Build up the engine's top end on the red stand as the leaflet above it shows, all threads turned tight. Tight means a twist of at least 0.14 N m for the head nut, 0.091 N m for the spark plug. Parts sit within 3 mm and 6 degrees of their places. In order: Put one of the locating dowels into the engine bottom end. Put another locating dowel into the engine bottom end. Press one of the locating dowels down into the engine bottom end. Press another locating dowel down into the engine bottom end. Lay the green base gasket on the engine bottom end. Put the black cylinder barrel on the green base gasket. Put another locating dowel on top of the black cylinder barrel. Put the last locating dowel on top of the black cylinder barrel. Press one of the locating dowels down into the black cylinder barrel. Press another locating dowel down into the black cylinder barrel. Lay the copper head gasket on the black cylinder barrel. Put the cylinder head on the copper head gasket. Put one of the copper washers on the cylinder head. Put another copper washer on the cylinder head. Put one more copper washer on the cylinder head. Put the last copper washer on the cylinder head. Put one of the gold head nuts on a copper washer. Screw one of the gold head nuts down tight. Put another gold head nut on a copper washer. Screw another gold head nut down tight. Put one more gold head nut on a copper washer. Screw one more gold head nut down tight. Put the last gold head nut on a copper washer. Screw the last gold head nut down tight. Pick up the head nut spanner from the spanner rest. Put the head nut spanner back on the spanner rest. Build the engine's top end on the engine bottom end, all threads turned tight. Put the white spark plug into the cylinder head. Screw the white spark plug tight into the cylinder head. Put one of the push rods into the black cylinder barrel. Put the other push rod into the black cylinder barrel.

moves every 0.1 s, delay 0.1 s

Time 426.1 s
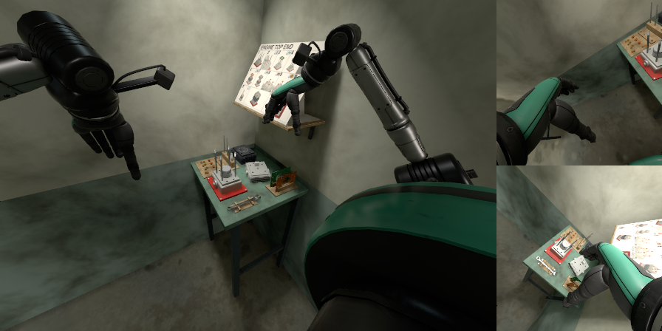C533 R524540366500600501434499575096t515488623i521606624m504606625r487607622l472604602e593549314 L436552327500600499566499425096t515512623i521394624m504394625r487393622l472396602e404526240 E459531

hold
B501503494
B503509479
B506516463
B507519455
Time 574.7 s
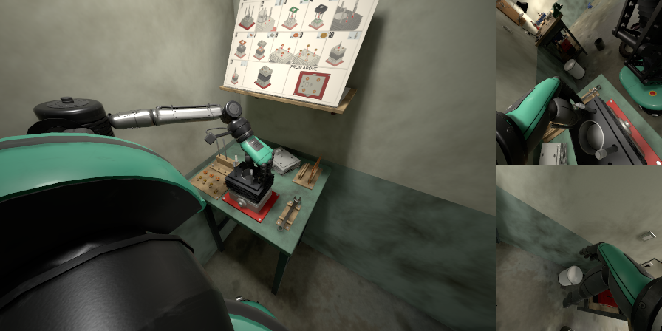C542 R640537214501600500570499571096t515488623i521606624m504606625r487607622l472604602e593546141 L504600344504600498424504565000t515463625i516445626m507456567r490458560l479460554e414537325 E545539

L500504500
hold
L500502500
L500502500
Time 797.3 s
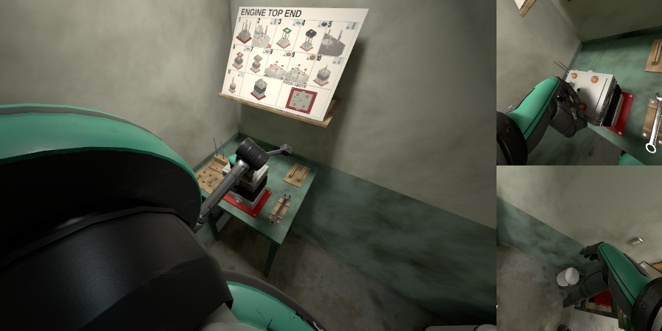C545 R644537223501600500568499573096t515488623i521606624m504606625r487607622l472604602e601550154 L497614348499600499529500404003t518468606i518443608m507456574r490460566l479461559e446606278 E543545

L500500499500509500500t500496499m500500497
L500500500500520500500i500505498m500500497r500500497l500500497
L500501501500534500500t500496499m500500497r500500497
L500501501500546500500t500495498i501507497m500500497r500500497l501499498
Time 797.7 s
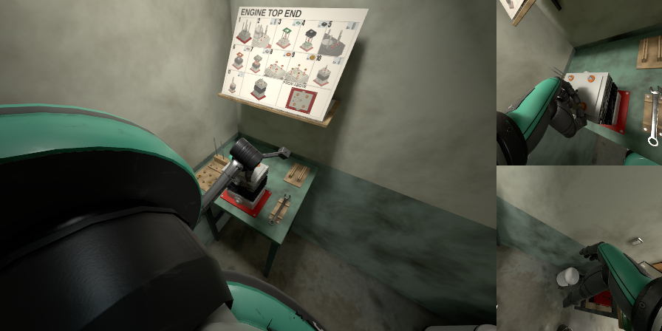C545 R644537223501600500568499573096t515488623i521606624m504606625r487607622l472604602e601550154 L497613348499600499511499401002t518466606i518442608m507456570r490460562l479461556e442605277 E543545

L500501501500552500500m500500497r500500497l501499498
L500501501500554500500m500500497l500499498
L501501501500555499500
L501501500500555499500m500500497r499499498l500499498
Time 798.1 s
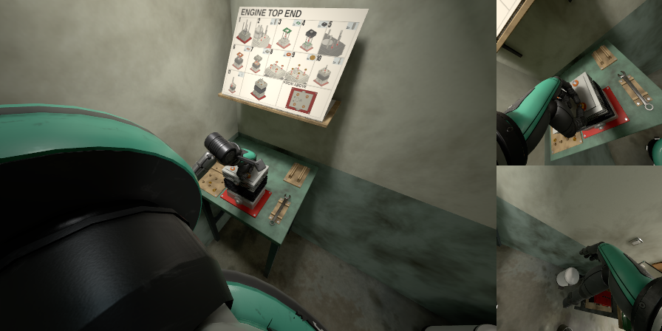C545 R644537223501600500568499573096t515488623i521606624m504606625r487607622l472604602e601550154 L497614348498600499442499419002t518466606i518442608m507456566r491460559l479460553e426598279 E543545

L501501500500554499500
L501501500500554500500e488479535
L501501500499554500500m500499499r500499499l500499499
L501501499499555500500
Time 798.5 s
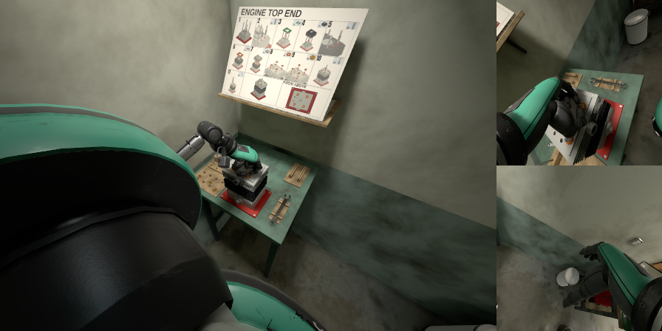C545 R644537223501600500568499573096t515488623i521606624m504606625r487607622l472604602e601550154 L498614349498600500402498481002t517466606i518442608m507456563r490459557l479459551e416589291 E543545

L501501499500555499500e511482543
L501501499500555499500r500498499
L501501499500554500500
L500501499500553500500
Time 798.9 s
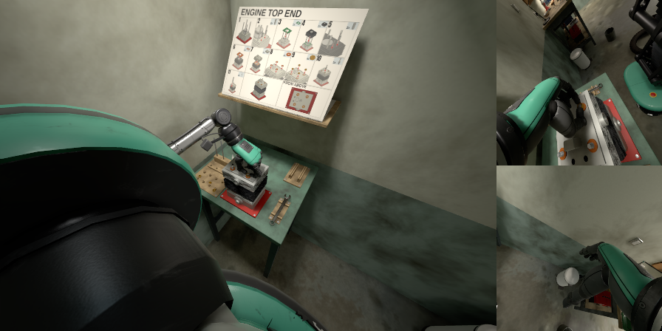C545 R644537223501600500568499573096t515488623i521606624m504606625r487607622l472604602e601550154 L499614348499600500417499555002t517466606i518442608m507455563r490457556l478458551e420581308 E543545

L500501499500546500500e522482533
L500501499499535500500e514480526
L499501500500520500500
L499501500500508500500
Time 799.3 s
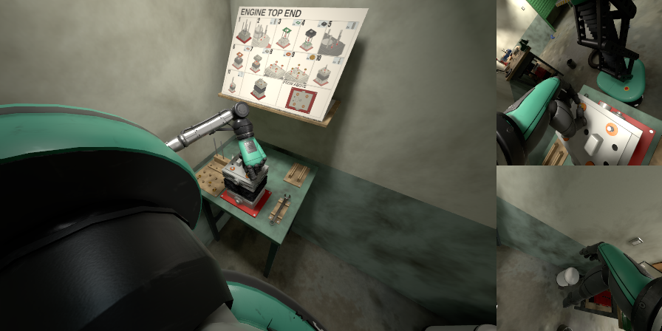C545 R644537223501600500568499573096t515488623i521606624m504606625r487607622l472604602e601550154 L498614348499600499461500592002t518466606i518442608m507455563r490457556l478458551e428573322 E543545

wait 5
Lt501497499i501504498
Lt500499500i500501500
Lt500501500i500499500
Lt500502500i500498500
Lt500503501i500498500
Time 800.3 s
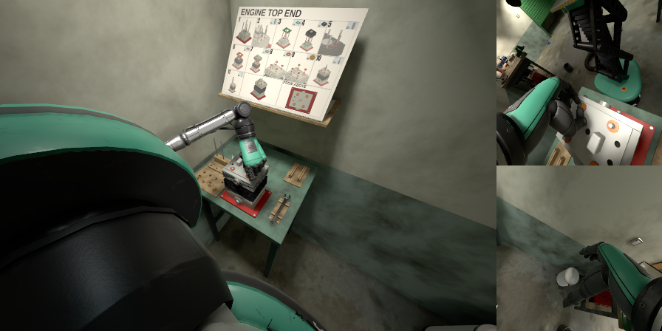C545 R644537223501600500568499573096t515488623i521606624m504606625r487607622l472604602e601550154 L498614348499600500464500593003t518466606i518441608m507455563r490457556l478458551e429573323 E543545

Lt500503500i500497500
Lt500503500i499496500
Li499496500m500500501r500501501l500500501
Lm500501505r500502504l500502504
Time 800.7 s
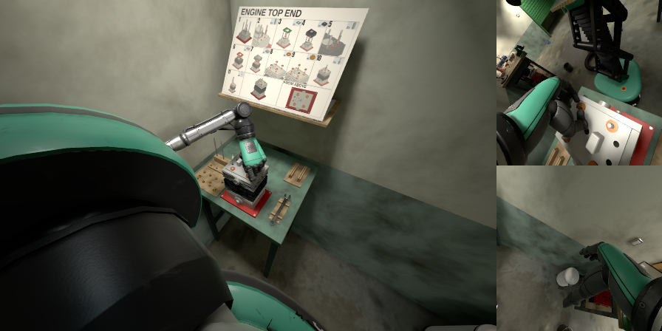C545 R644537223501600500568499573096t515488623i521606624m504606625r487607622l472604602e601550154 L498614348499600500464500593009t518470606i518437608m507455563r490457556l478458551e429573323 E543545

Lm500500506l500501503
Lm500500506r500501506l501502505
Lm500500506l500500503
Lm500501505r500500504l500500503
